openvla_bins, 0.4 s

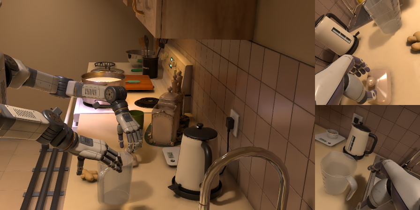R -176 188 1163, 10 81 58, 98 -19 10, 96, tips 15 -12 123, 21 106 124, 4 106 125, -13 107 122, -28 104 102. L -125 171 1561, -3 95 30, -61 -26 75, 49, tips 15 -16 124, 21 -80 125, 4 -82 125, -12 -80 122, -27 -83 110. Base. Camera 704, 4 -95 -30

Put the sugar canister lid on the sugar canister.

128 128 128 128 128 128 255 128 128 128 128 128 128 128 128 128 128 128 128 128 128 128 128 137 131 128 128 128 131 128 130 128 128 130 128 128 130 128 128 128 128 128 128 128 128 128 128
